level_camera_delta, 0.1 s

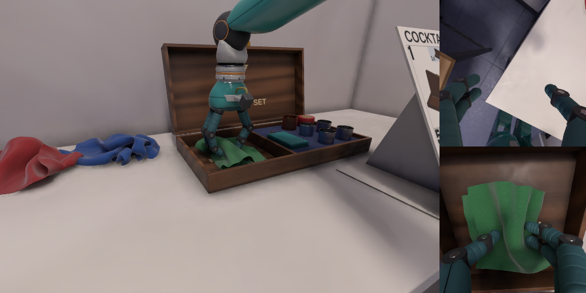R 19 183 453, -2 100 -1, -90 -2 -44, 36, tips 0 -27 145, 12 26 147, -12 26 146. L -392 55 71, 0 100 -1, 58 1 82, 96, tips 0 57 146, 12 -56 146, -12 -56 147. Base. Head -26 22. Camera 215, 0 37 93, 100 0 0

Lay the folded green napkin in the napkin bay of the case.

R500506500500500500499t500500500i500500500m500500500 L500500500500500500501t500499500i500500500m500500500 B500500500 E500500
